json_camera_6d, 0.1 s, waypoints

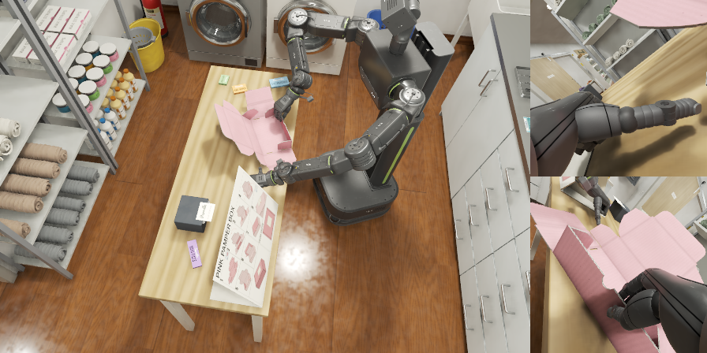R 77 -267 1802, -9 57 82, -80 45 -40, 0, tips 16 38 103, 18 47 105, 3 43 105, -10 39 101, -23 42 92. L -67 43 1659, -38 46 81, 93 13 36, 22, tips 90 0 67, 17 -36 53, 5 -33 54, -8 -32 49, -18 -32 46. Base. Camera 1448, 1 -52 -86
{"right": {"position": [0.077, -0.267, 1.802], "rotation": [0.598, 0.688, -0.412, -0.797, 0.455, -0.397], "gripper": 0.000, "thumb": [0.016, 0.038, 0.103], "index": [0.018, 0.047, 0.105], "middle": [0.003, 0.043, 0.105], "ring": [-0.010, 0.039, 0.101], "little": [-0.023, 0.042, 0.092]}, "left": {"position": [-0.067, 0.043, 1.659], "rotation": [-0.056, -0.879, 0.474, 0.925, 0.133, 0.355], "gripper": 0.022, "thumb": [0.090, 0.000, 0.067], "index": [0.017, -0.036, 0.053], "middle": [0.005, -0.033, 0.054], "ring": [-0.008, -0.032, 0.049], "little": [-0.018, -0.032, 0.046]}, "base": [0.000, 0.000, 0.000]}

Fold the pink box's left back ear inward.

{"right": {"position": [0.076, -0.262, 1.809], "rotation": [0.594, 0.689, -0.414, -0.800, 0.454, -0.393], "gripper": 0.000, "thumb": [0.022, 0.079, 0.069], "index": [0.016, 0.021, 0.090], "middle": [0.004, 0.031, 0.098], "ring": [-0.009, 0.034, 0.099], "little": [-0.023, 0.043, 0.092]}, "left": {"position": [-0.057, 0.012, 1.680], "rotation": [-0.050, -0.878, 0.475, 0.923, 0.141, 0.359], "gripper": 0.021, "thumb": [0.090, -0.001, 0.066], "index": [0.017, -0.035, 0.054], "middle": [0.005, -0.033, 0.054], "ring": [-0.008, -0.031, 0.049], "little": [-0.017, -0.031, 0.046]}, "base": [0.000, 0.000, 0.000]}
